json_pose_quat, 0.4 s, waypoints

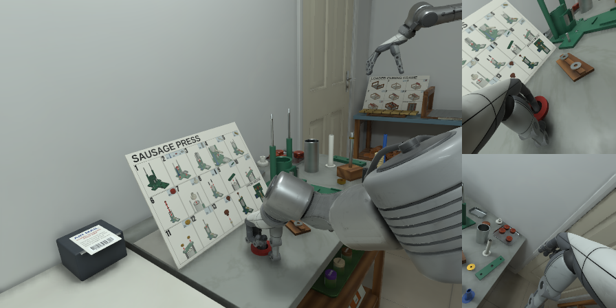R 477 -498 1121, 0 0 -100, 100 0 0, 104, tips 9 -10 133, 25 112 135, 7 113 135, -11 113 131. L 507 371 743, 1 0 -100, -91 40 0, 11, tips 16 -31 122, 18 -70 123, 6 -47 80, -11 -44 72. Base. Camera 146 897 1202, 63 -72 -30, -77 -64 -7
{"right": {"position": [0.477, -0.498, 1.121], "rotation": [0.001, -0.707, -0.707, 0.000], "gripper": 0.104, "thumb": [0.009, -0.010, 0.133], "index": [0.025, 0.112, 0.135], "middle": [0.007, 0.113, 0.135], "ring": [-0.011, 0.113, 0.131]}, "left": {"position": [0.507, 0.371, 0.743], "rotation": [0.002, -0.545, 0.838, -0.002], "gripper": 0.011, "thumb": [0.016, -0.031, 0.122], "index": [0.018, -0.070, 0.123], "middle": [0.006, -0.047, 0.080], "ring": [-0.011, -0.044, 0.072]}, "base": [0.000, 0.000, 0.000]}

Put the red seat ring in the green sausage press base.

{"right": {"position": [0.478, -0.498, 1.121]}, "left": {"position": [0.506, 0.371, 0.743], "rotation": [0.001, -0.545, 0.838, 0.000], "gripper": 0.005, "thumb": [0.017, -0.036, 0.122], "index": [0.019, -0.065, 0.124]}}
